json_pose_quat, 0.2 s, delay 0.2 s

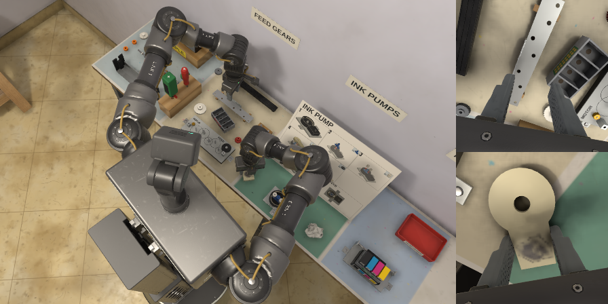R 398 57 18, 0 0 -100, 85 -53 0, 44. L 546 330 122, 1 0 -100, -96 -29 -1, 42. Base. Camera -26 -244 1385, 28 28 -92, 76 -65 3
{"right": {"position": [0.398, 0.057, 0.018], "rotation": [0.001, 0.876, 0.483, 0.001], "gripper": 0.044}, "left": {"position": [0.546, 0.330, 0.122], "rotation": [0.001, -0.804, 0.595, -0.003], "gripper": 0.042}, "base": [0.000, 0.000, 0.000]}

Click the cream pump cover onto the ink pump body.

{"right": {"position": [0.398, 0.056, 0.050], "gripper": 0.033}}
